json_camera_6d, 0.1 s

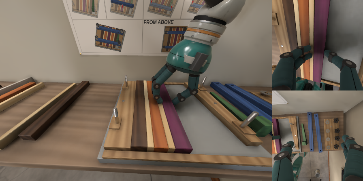R 399 -135 128, 1 67 74, 100 3 -4, 126, tips 0 -75 146, 12 74 147, -12 74 147. L 89 22 260, -22 81 55, 97 21 8, 33, tips 0 27 145, 12 -25 146, -12 -22 145. Base. Head 9 33. Camera 211, 0 -84 -55
{"right": {"position": [0.399, -0.135, 0.128], "rotation": [0.048, -0.743, 0.668, 0.999, 0.029, -0.039], "gripper": 0.126, "thumb": [0.000, -0.075, 0.146], "index": [0.012, 0.074, 0.147], "middle": [-0.012, 0.074, 0.147]}, "left": {"position": [0.089, 0.022, 0.260], "rotation": [0.049, -0.555, 0.830, 0.974, 0.209, 0.083], "gripper": 0.033, "thumb": [0.000, 0.027, 0.145], "index": [0.012, -0.025, 0.146], "middle": [-0.012, -0.022, 0.145]}, "base": [0.000, 0.000, 0.000], "head": [0.150, 0.580]}

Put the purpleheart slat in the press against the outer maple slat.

{"right": {"position": [0.399, -0.136, 0.128], "rotation": [0.048, -0.743, 0.668, 0.999, 0.029, -0.039], "gripper": 0.126, "thumb": [0.000, -0.075, 0.146], "index": [0.012, 0.074, 0.147], "middle": [-0.012, 0.074, 0.147]}, "left": {"position": [0.095, 0.016, 0.256], "rotation": [0.049, -0.555, 0.830, 0.975, 0.208, 0.081], "gripper": 0.037, "thumb": [0.000, 0.026, 0.145], "index": [0.012, -0.027, 0.147], "middle": [-0.012, -0.029, 0.148]}, "base": [0.000, 0.000, 0.000], "head": [0.149, 0.578]}
